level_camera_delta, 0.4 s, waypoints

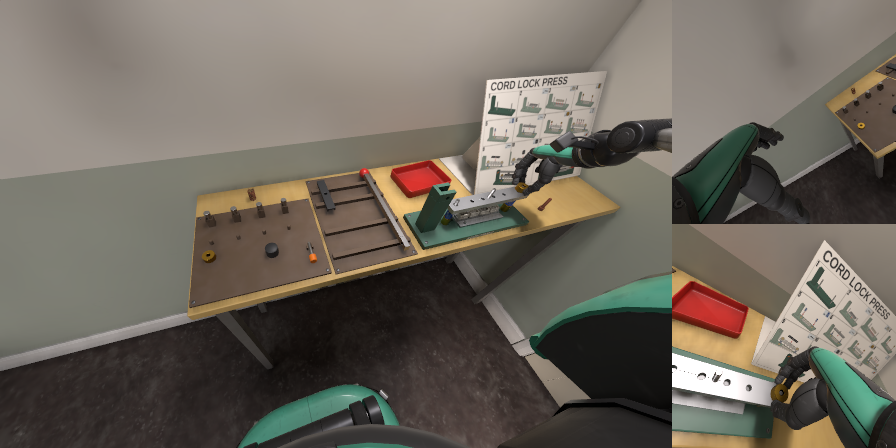R 485 381 461, 0 100 0, -1 0 100, 22, tips 15 27 124, 24 63 125, 6 64 125, -10 43 56, -22 42 51. L -421 110 83, 0 100 0, 31 0 -95, 96, tips 15 12 123, 21 -106 124, 4 -106 125, -13 -107 122, -28 -104 102. Base. Head -18 42. Camera 480, 4 77 64, 100 -5 0

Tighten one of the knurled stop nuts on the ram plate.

R500499500500499500514t500495500i500508500m500507500r500499504l501498505 L500500500500500500500 B500500500
